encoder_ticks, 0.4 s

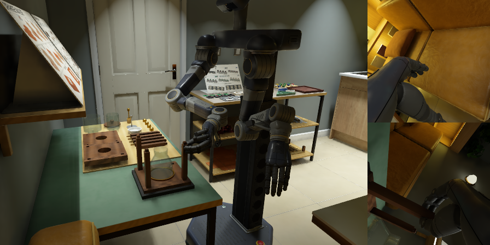R joints -26 50 -84 75 -31 -66 8, 428 265 161, 97 -5 -22, 5 100 -1, 13, tips 16 33 124, 23 61 125, 6 61 125, -11 43 56, -22 42 51. L joints 84 -6 -8 123 17 -84 -27, 223 482 86, 0 0 -100, -70 -72 0, 96, tips 15 12 123, 21 -106 124, 4 -106 125, -13 -107 122, -28 -104 102. Torso joints 615. Base. Camera 810 1046 547, -41 -86 -32, -90 43 0
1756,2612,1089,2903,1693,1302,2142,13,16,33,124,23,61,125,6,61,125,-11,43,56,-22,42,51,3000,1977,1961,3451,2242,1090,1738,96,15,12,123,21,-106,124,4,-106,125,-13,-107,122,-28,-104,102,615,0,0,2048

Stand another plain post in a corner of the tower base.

1753,2606,1086,2890,1683,1308,2154,0,16,38,122,23,58,124,6,59,124,-11,43,56,-21,41,52,3000,1977,1961,3450,2242,1090,1738,96,15,12,123,21,-106,124,4,-106,125,-13,-107,122,-28,-104,102,615,0,0,2048
